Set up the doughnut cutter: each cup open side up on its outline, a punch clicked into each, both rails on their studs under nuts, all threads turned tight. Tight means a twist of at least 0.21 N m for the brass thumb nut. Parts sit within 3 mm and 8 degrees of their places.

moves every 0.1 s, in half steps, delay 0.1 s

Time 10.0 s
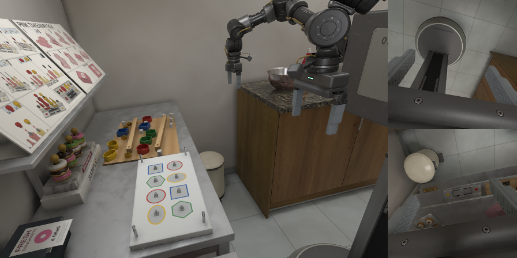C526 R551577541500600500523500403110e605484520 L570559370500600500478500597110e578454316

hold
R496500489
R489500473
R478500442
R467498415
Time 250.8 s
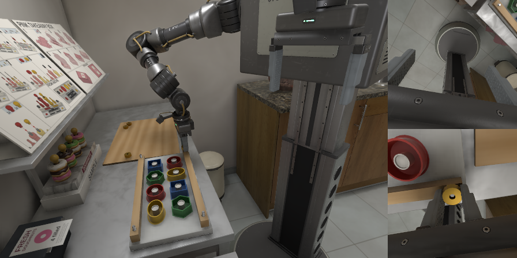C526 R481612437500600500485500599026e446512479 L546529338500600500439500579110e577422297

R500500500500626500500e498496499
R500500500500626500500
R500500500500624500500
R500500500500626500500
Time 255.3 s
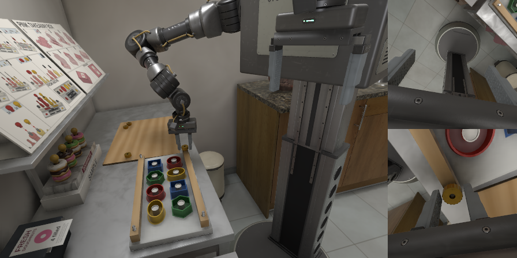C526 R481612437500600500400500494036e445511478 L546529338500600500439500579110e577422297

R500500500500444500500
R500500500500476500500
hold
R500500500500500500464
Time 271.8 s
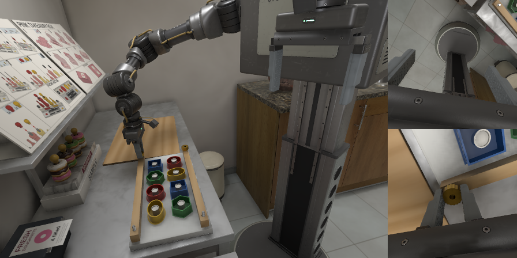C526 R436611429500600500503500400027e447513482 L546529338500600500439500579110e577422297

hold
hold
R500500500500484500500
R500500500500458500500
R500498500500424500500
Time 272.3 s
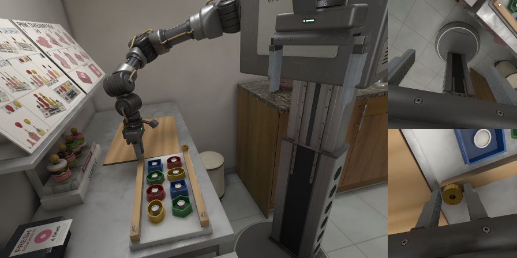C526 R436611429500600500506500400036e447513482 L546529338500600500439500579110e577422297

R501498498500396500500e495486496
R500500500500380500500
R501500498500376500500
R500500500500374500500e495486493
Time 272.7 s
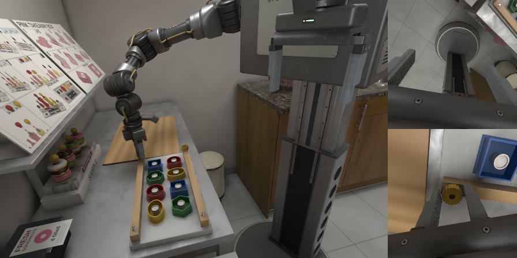C526 R436611429500600500562500421036e446511481 L546529338500600500439500579110e577422297

R501500498500374500500
R500500500500374500500
R500500500500374500500
R500498500500374500500e495486493
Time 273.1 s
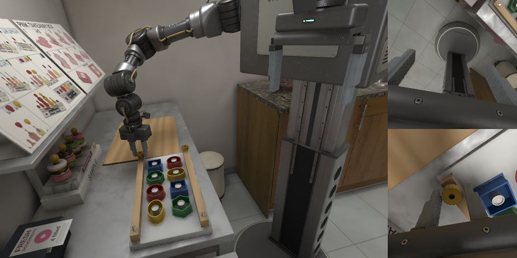C526 R436611429500600500600500492036e445509480 L546529338500600500439500579110e577422297

R500498500500374500500
R500500500500376500500
R500500500500374500500e495484491
R500500500500374500500
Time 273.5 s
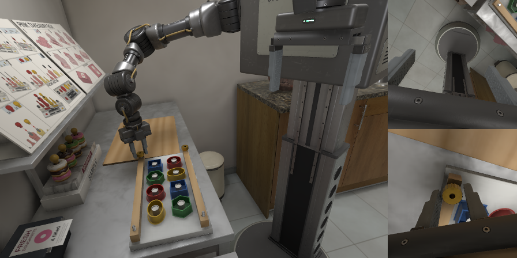C526 R436611429500600500573500568036e445507479 L546529338500600500439500579110e577422297

R501498498500372500500
R500500500500374500500
R500500500500374500500e495482491
R499500502500374500500
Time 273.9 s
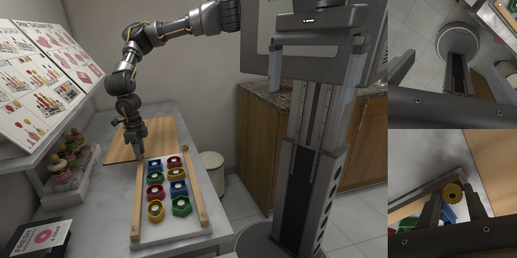C526 R436611429500600500499500600036e444504477 L546529338500600500439500579110e577422297

R500498500500374500500
R500500500500376500500
R501500498500374500500e500498500
R500500500500374500500
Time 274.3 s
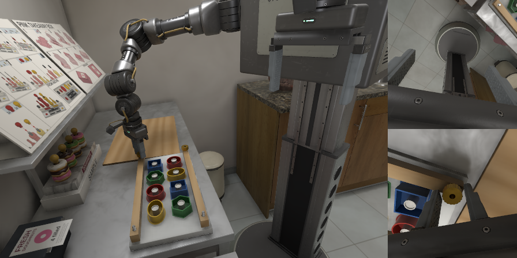C526 R436611429500600500425500567036e443501475 L546529338500600500439500579110e577422297

R502500501500374500500
R500500500500374500500e500498503
R500498500500374500500
R500498500500384500500e502506507
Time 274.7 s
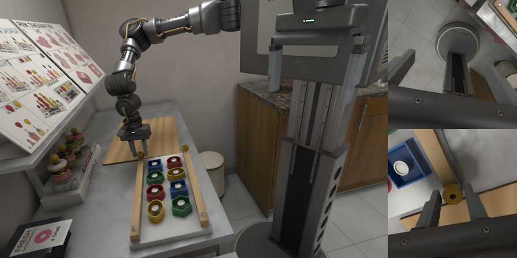C526 R436611429500600500401500490036e443501475 L546529338500600500439500579110e577422297

R500500500500400500500
R502500501500430500500
R500500500500464500500
hold
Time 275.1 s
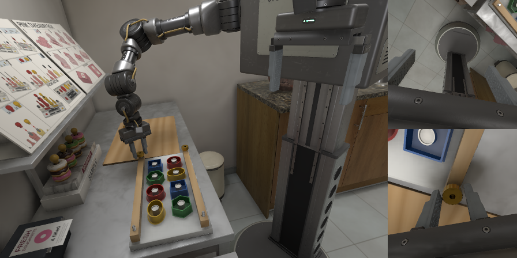C526 R436611429500600500428500430036e443501475 L546529338500600500439500579110e577422297

hold
R500500500500500500487
hold
hold
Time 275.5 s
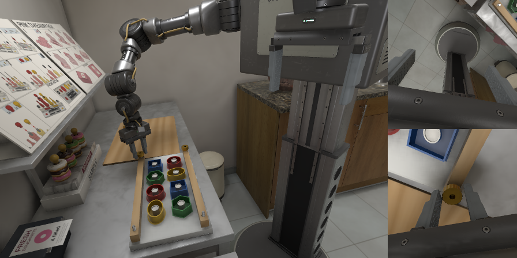C526 R436611429500600500432500427036e443501475 L546529338500600500439500579110e577422297

hold
R500500500500514500500
R500500500500538500496
R500500500500568500500
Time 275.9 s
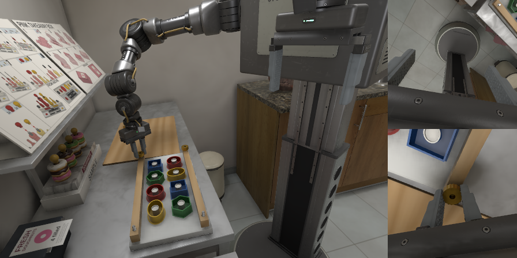C526 R436611429500600500430500428026e443501475 L546529338500600500439500579110e577422297

R500500500500594500500
R500500500500612500500
R500500500500618500500
R500500500500620500500e504510508
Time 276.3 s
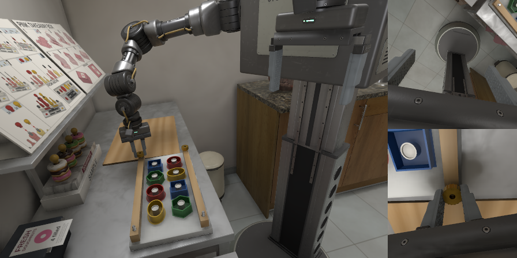C526 R436611429500600500403500476026e443503477 L546529338500600500439500579110e577422297

R500500500500620500500
R500500500500620500500
R500500500500620500500
R500500500500620500500
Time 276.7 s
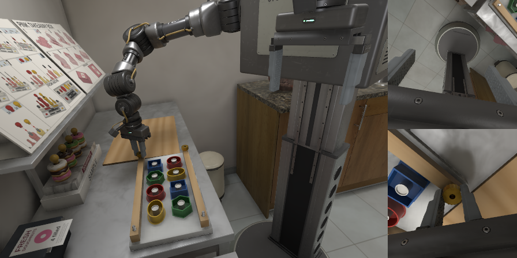C526 R436611429500600500415500552026e444506478 L546529338500600500439500579110e577422297

R500500500500622500500e503508505
R500500500500620500500
R500500500500620500500
R500500500500620500500
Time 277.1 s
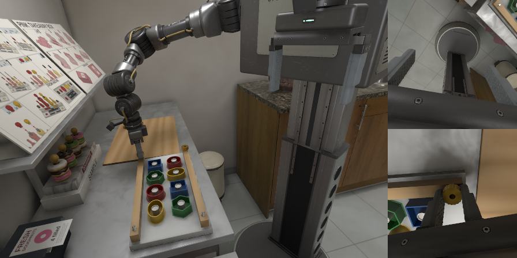C526 R436611429500600500477500597026e445508479 L546529338500600500439500579110e577422297

R500500500500620500500
R500500500500622500500
R501500498500620500500e502506501
R501500498500620500500
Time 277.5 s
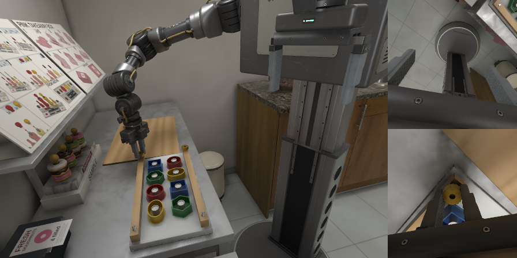C526 R436611429500600500553500585026e446511481 L546529338500600500439500579110e577422297

R501500498500618500500
R501500498500618500500
R500500500500620500500
R500500500500622500500
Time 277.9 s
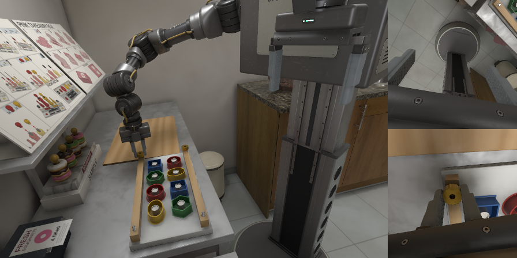C526 R436611429500600500597500522026e447513482 L546529338500600500439500579110e577422297

R500500500500622500500
R500500500500620500500e503508503
R500500500500620500500
R500500500500620500500
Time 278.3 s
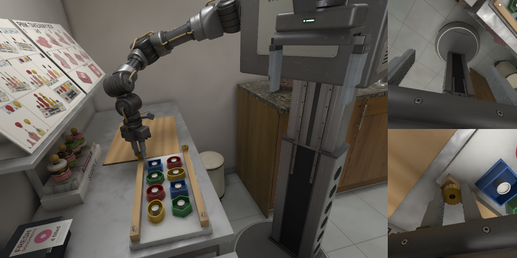C526 R436611429500600500584500446026e448516483 L546529338500600500439500579110e577422297

R500500500500620500500
R500500500500610500500
R500500500500592500500e502504501
R500500500500562500500
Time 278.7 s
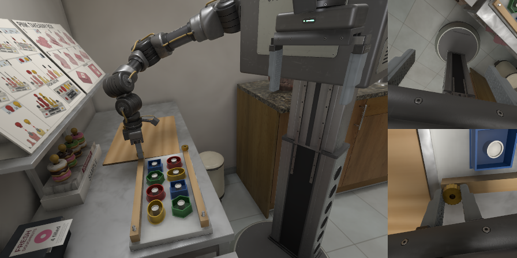C526 R436611429500600500523500403026e449518483 L546529338500600500439500579110e577422297

R500500500500532500500
hold
hold
hold
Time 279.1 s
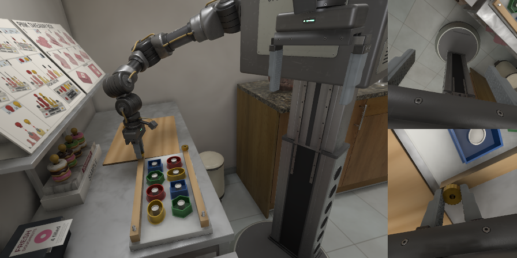C526 R436611429500600500494500400026e449518483 L546529338500600500439500579110e577422297

R500500500500500500510
hold
hold
hold
hold
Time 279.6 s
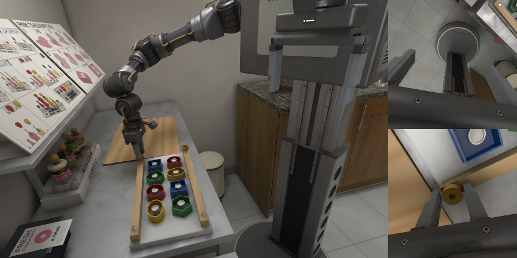C526 R436611429500600500494500400036e449518483 L546529338500600500439500579110e577422297

hold
R500498500500484500500
R500498500500456500500
R500500500500424500500
R500500500500398500500
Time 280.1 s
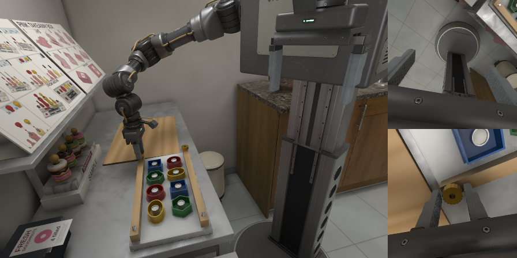C526 R436611429500600500505500400036e449518483 L546529338500600500439500579110e577422297

R500500500500382500500
R500500500500374500500e494484498
R503500500500374500500
R501498498500374500500
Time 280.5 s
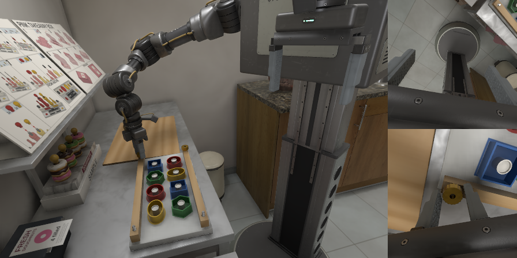C526 R436611429500600500570500429036e448516483 L546529338500600500439500579110e577422297

R500498500500376500500
R500500500500374500500
R500500500500374500500e494484495
R500500500500374500500
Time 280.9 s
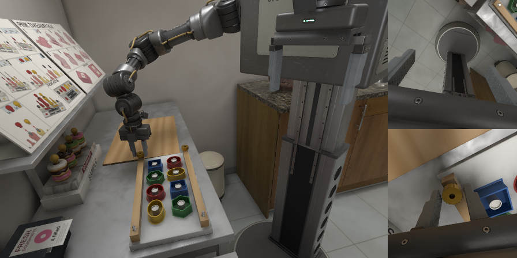C526 R436611429500600500600500504036e447514482 L546529338500600500439500579110e577422297

R500500500500374500500
R502500501500376500500
R500498500500374500500
R500500500500374500500e495486493
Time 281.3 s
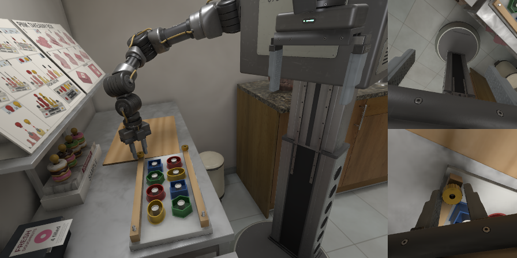C526 R436611429500600500565500576036e446511481 L546529338500600500439500579110e577422297

R500500500500374500500
R500500500500374500500
R501500498500374500500e495484493
R501500498499374502500
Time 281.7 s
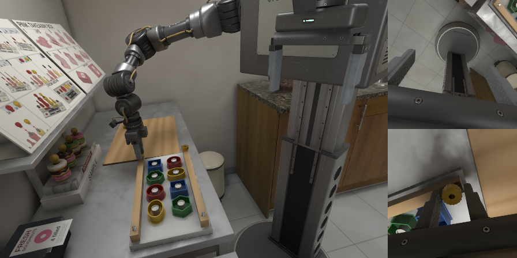C526 R436611429500600500487500599036e445509480 L546529338500600500439500579110e577422297

R500498500500374500500
R500498500500376500500
R500498500500374500500e493480489
R500500500500374500500
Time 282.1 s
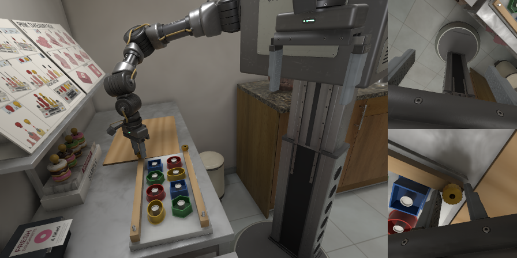C526 R436611429500600500418500557036e444506478 L546529338500600500439500579110e577422297

R500500500500374500500
R500500500500376500500
R500500500500384500500
R500500500500400500500
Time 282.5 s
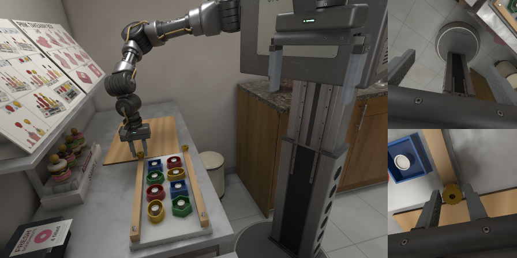C526 R436611429500600500402500478036e443503477 L546529338500600500439500579110e577422297

R502500501500430500500
R501498498500464500500
hold
R500500500
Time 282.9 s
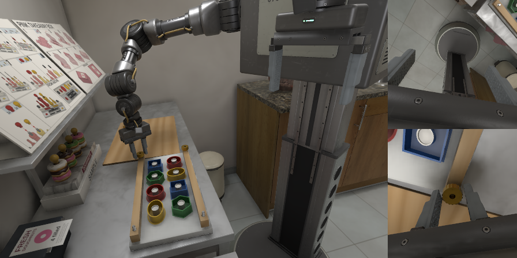C526 R436611429500600500425500434036e443502476 L546529338500600500439500579110e577422297

R500500500500500500487
hold
R500500500
hold
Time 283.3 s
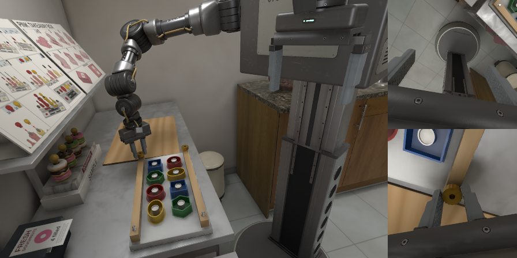C526 R436611429500600500426500433026e443502476 L546529338500600500439500579110e577422297

R500500500
hold
R500500500500518500496
R500500500500546500500
R500500500500580500500e502506504
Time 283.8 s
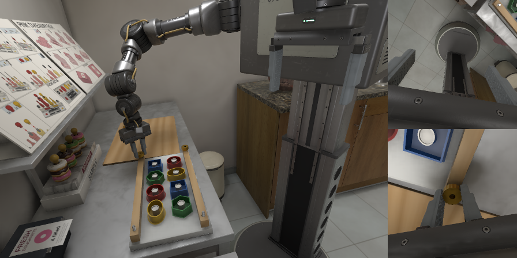C526 R436611429500600500424500435026e443502476 L546529338500600500439500579110e577422297

R500500500500606500500
R500500500500620500500
R500500500500624500500
R500500500500624500500
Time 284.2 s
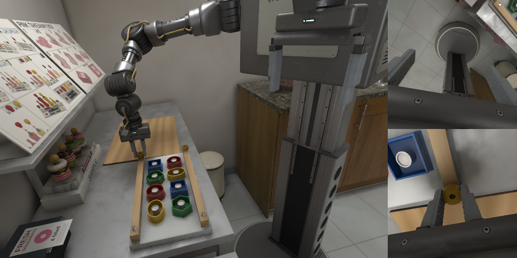C526 R436611429500600500400500492026e444504477 L546529338500600500439500579110e577422297

R500500500500626500500e504510508
R500500500500626500500
R500500500500626500500
R500500500500626500500
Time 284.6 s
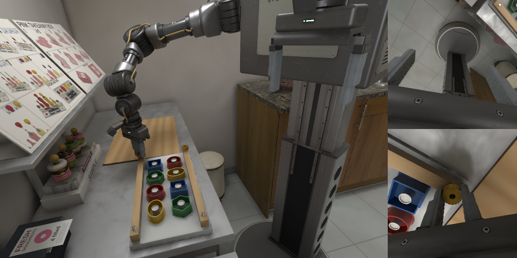C526 R436611429500600500427500568026e444507478 L546529338500600500439500579110e577422297

R500500500500626500500
R500500500500626500500e505512507
R500500500500626500500
R501500498500626500500
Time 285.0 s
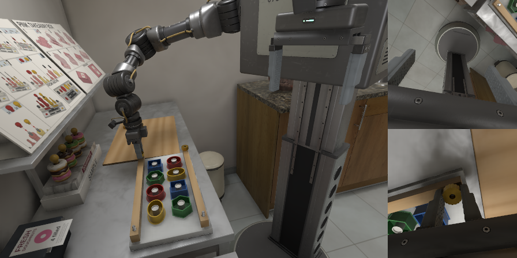C526 R436611429500600500501500600026e445510480 L546529338500600500439500579110e577422297

R501500498500626500500e503508505
R501500498500626500500
R501500498500626500500
R501500498500626500500
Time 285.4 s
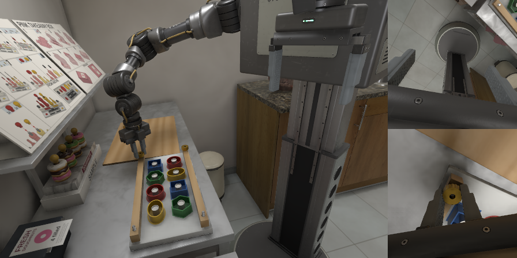C526 R436611429500600500574500567026e446511481 L546529338500600500439500579110e577422297

R501500498500626500500
R501500498500626500500
R500500500500626500500e503508503
R500500500500626500500
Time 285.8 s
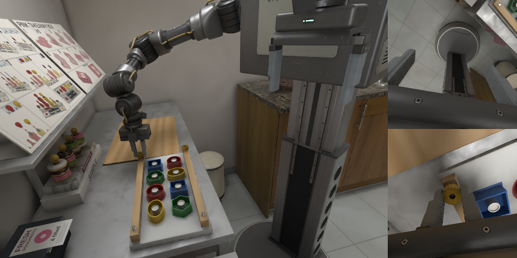C526 R436611429500600500599500490026e447515482 L546529338500600500439500579110e577422297

R500500500500624500500
R500500500500624500500
R500500500500626500500
R500500500500620500500e503508503
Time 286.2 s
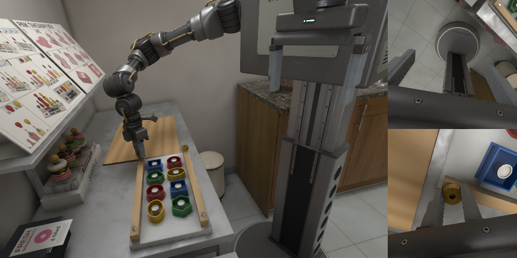C526 R436611429500600500561500420026e448517483 L546529338500600500439500579110e577422297

R500500500500602500500
R500500500500572500500
R500500500500538500500
hold
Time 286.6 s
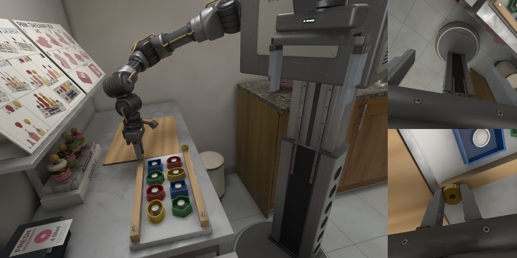C526 R436611429500600500497500400026e449518483 L546529338500600500439500579110e577422297

R500500500500502500500
hold
hold
R500500500500500500510
hold
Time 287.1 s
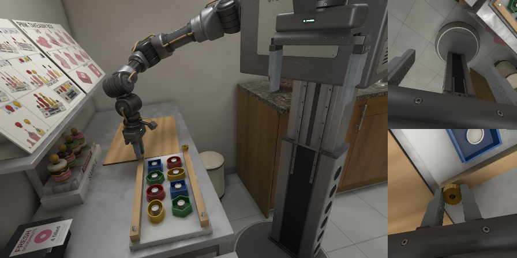C526 R436611429500600500491500400026e449518483 L546529338500600500439500579110e577422297

hold
hold
R500500500500496500500
R500500500500472500500
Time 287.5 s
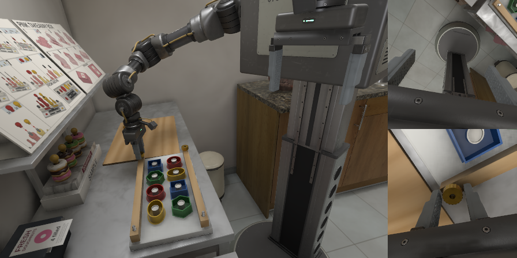C526 R436611429500600500491500400036e449518483 L546529338500600500439500579110e577422297

R500500500500442500500
R500500500500408500500
R500500500500388500500e496486499
R500500500500378500500
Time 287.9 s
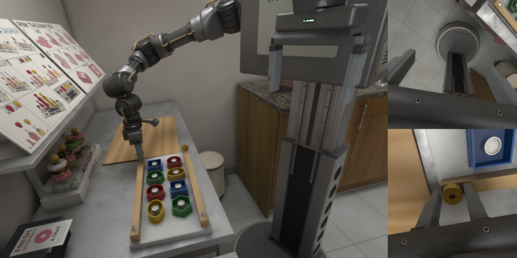C526 R436611429500600500533500406036e449518483 L546529338500600500439500579110e577422297

R500498500500376500500
R501498498500376500500
R503500500500374500500e494484495
R502500501500374500500
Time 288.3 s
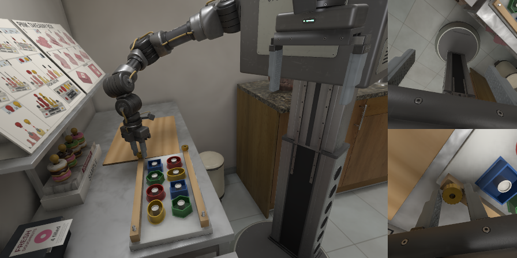C526 R436611429500600500592500460036e448516482 L546529338500600500439500579110e577422297

R500500500500374500500
R500500500500374500500
R500500500500374500500
R500498500500374500500
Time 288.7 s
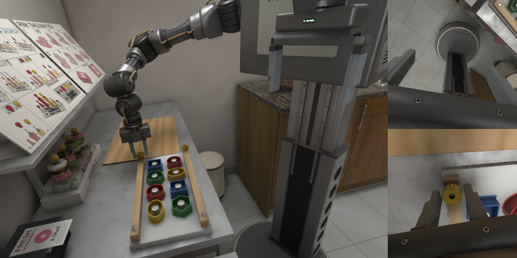C526 R436611429500600500591500541036e447513481 L546529338500600500439500579110e577422297

R500498500500376500500e494484492
R500500500500376500500
R498500499500376500500
R500500500500376500500
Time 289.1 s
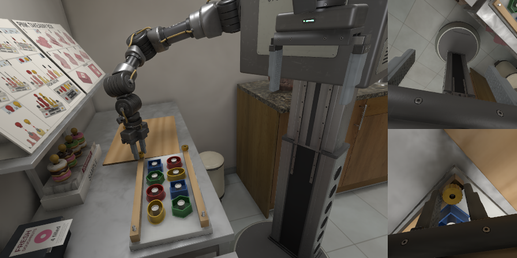C526 R436611429500600500531500595036e446510480 L546529338500600500439500579110e577422297

R501500498500374500500
R503500500500374500500e494480492
R500500500500372500500
R500498500500374500500
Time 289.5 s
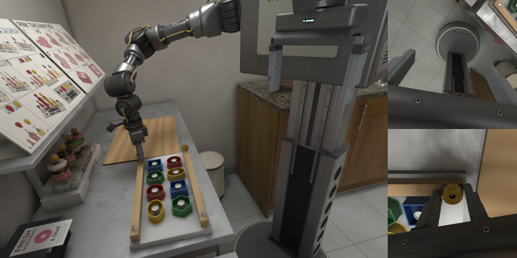C526 R436611429500600500451500587036e445508479 L546529338500600500439500579110e577422297

R500498500500374500500
R500498500500376500500
R502500501500374500500
R500500500500374500500e495482491
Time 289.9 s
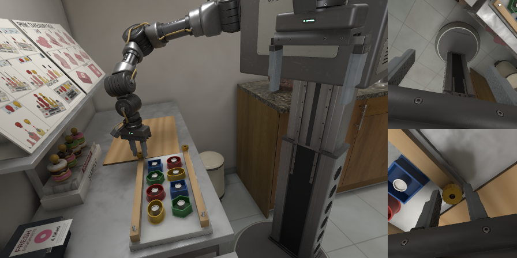C526 R436611429500600500403500523036e444505478 L546529338500600500439500579110e577422297

R500500500500378500500
R500500500500394500500
R501500498500412500500
R500500500500446500500
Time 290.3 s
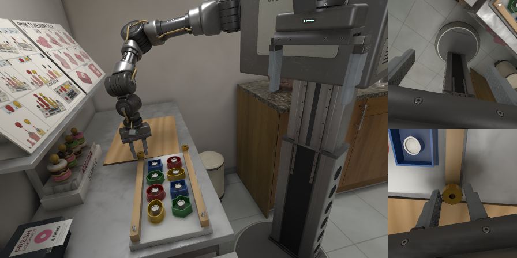C526 R436611429500600500414500449036e443503476 L546529338500600500439500579110e577422297

hold
hold
R500500500500502500487
hold
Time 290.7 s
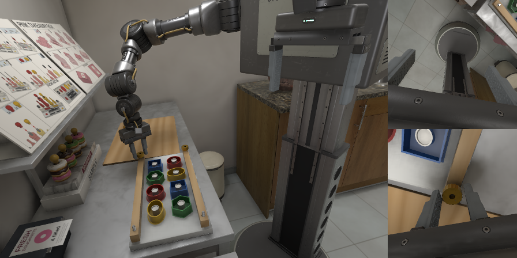C526 R436611429500600500423500436036e443502476 L546529338500600500439500579110e577422297

hold
hold
R500498500500504500500
R500498500500528500500
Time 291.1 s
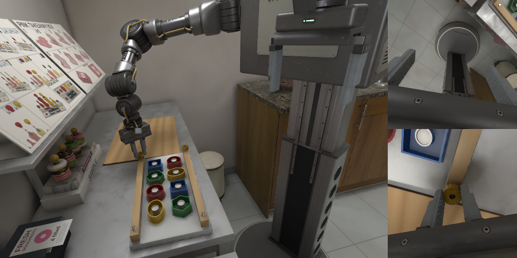C526 R436611429500600500423500436026e443502475 L546529338500600500439500579110e577422297

R500498500500558500496
R500498500500592500500
R500500500500612500500e504510508
R500500500500624500500
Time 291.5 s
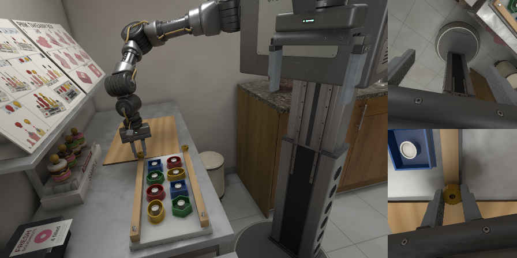C526 R436611429500600500404500474026e443503476 L546529338500600500439500579110e577422297

R500500500500626500500
R500500500500626500500
R500500500500626500500
R500500500500624500500e504510508
